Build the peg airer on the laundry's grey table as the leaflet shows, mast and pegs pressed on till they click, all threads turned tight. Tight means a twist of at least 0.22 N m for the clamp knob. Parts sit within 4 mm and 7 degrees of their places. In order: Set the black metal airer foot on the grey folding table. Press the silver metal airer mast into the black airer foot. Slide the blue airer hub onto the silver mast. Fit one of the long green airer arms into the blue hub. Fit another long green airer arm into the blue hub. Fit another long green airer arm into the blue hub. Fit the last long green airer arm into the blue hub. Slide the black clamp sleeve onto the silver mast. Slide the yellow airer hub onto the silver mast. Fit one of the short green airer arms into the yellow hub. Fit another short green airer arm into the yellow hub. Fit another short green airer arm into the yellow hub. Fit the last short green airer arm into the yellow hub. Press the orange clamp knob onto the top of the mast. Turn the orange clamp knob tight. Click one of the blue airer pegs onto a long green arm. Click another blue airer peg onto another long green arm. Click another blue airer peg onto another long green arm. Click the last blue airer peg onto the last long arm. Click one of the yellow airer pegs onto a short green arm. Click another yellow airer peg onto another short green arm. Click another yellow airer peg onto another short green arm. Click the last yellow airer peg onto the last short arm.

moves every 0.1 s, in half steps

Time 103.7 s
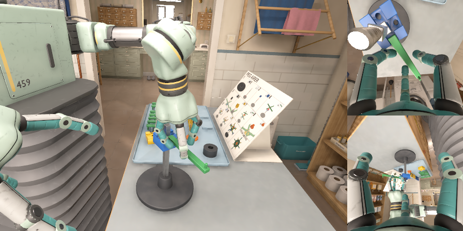C525 R461549303530582549447471580142t500418647i571541646m429541646e387514234 L509564350518598510579480558040t500527646i526485646m476486646e503507415

L496406501t500496499i495503498m504502499
L494378501t500488496i485509494m514508494
L494368501t500499500i498501500m501501500
L493378505500498500500t500492497i490505496m510506496
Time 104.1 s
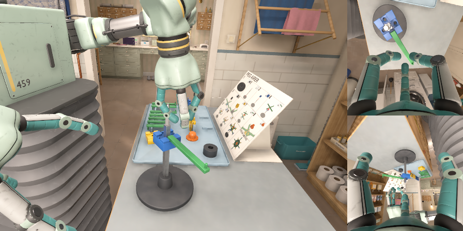C525 R461549303530581549447471580142t500418647i571541646m429541646e387514234 L508545350518598510579480558023t500520645i517490644m484491644e501494414

L492404523500496500500t500505502i505497503m494497503
L489432549500490500500
L485462589498484502500m493496503
L478488626498476502500t500503501e509508609
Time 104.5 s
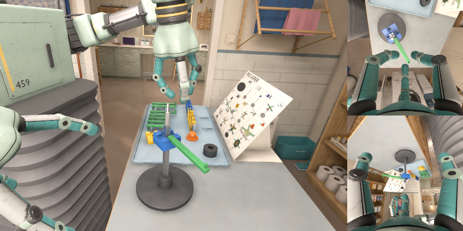C525 R461549303530581550447471580142t500418647i571541646m429541646e388514234 L507534357517598511576480562030t500523646i520489646m480489646e499484421

L476508652498472502500e509528636
L474522662500470502500
L474532662499470504500
L472540660499470504500
